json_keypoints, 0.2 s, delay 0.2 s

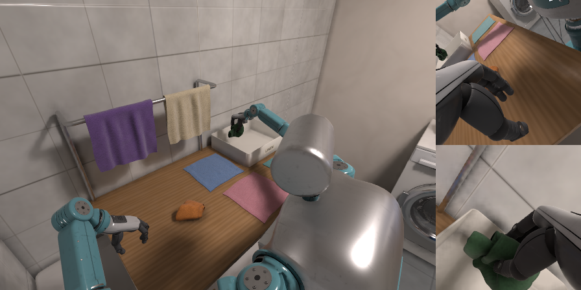R 751 -520 156, 25 -2 -97, 96 -12 25, 16, tips 12 26 125, 22 55 126, 5 58 126. L 517 318 143, 0 1 -100, 18 98 1, 50, tips 15 -14 124, 21 -79 126, 4 -79 125. Base. Camera 30 456 762, 57 -64 -51, -75 -66 -1
{"right": {"points": [721.3, -517.7, 272.5, 734.1, -517.9, 151.9, 768.6, -522.4, 160.9], "thumb": [12.0, 26.0, 124.5], "index": [22.0, 55.3, 126.2], "middle": [4.6, 58.4, 125.7]}, "left": {"points": [517.6, 316.8, 262.7, 523.5, 352.1, 142.9, 510.9, 283.3, 142.5], "thumb": [14.9, -14.2, 124.3], "index": [21.4, -79.3, 125.5], "middle": [3.7, -79.0, 125.3]}, "base": [0.0, 0.0, 0.000]}

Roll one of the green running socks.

{"right": {"points": [740.5, -517.0, 202.9, 764.4, -520.2, 84.9, 784.3, -523.0, 90.8], "thumb": [15.6, 35.6, 122.7], "index": [20.6, 49.8, 124.0], "middle": [4.6, 54.9, 124.2]}, "left": {"points": [517.7, 317.1, 262.7, 523.6, 352.4, 142.9, 511.0, 283.2, 142.5], "thumb": [14.8, -13.9, 124.3], "index": [21.3, -80.1, 124.9]}}
